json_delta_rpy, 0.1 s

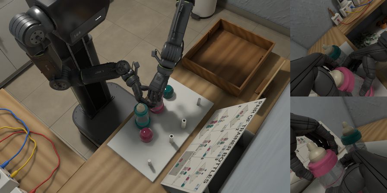R 463 7 85, 84 41 -34, 44 -90 0, 51, tips 13 7 104, 18 70 105, 4 71 105, -11 69 103, -23 66 91. L 468 10 133, 1 1 -100, -10 100 1, 52, tips 14 -6 104, 18 -71 105, 3 -71 105, -11 -66 102, -23 -67 92. Base. Camera 863 -430 1074, -38 36 -85, 76 65 -6

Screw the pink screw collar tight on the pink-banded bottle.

{"right": {"grip": 0.44}, "left": {"position": {"x": -0.3, "y": -0.1, "z": 0.0}, "rotation": {"roll": -0.2, "pitch": 0.3, "yaw": -4.9}, "grip": 0.47}}
